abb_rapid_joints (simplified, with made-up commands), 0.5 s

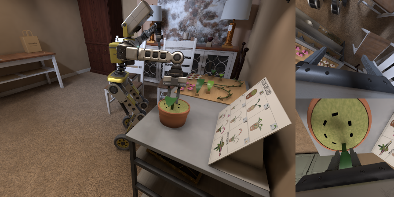R joints 121 77 -126 68 -102 86 -89, 395 -656 910, -5 -34 -94, 98 -19 2, 30. L joints 126 75 -90 130 -66 106 -122, 302 280 1046, 14 0 -99, 0 100 0, 110. Torso joints 331. Base. Camera 328 -1279 1244, -9 88 -46, 100 10 0
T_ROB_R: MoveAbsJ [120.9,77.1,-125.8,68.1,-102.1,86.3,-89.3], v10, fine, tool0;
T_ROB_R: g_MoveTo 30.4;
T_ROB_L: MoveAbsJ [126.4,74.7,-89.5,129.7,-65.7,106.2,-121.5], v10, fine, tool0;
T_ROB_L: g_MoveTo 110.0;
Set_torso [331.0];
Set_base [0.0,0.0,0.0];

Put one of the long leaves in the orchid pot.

T_ROB_R: MoveAbsJ [116.3,77.4,-121.2,67.8,-103.1,86.5,-89.2], v40, fine, tool0;
T_ROB_R: g_MoveTo 0.0;
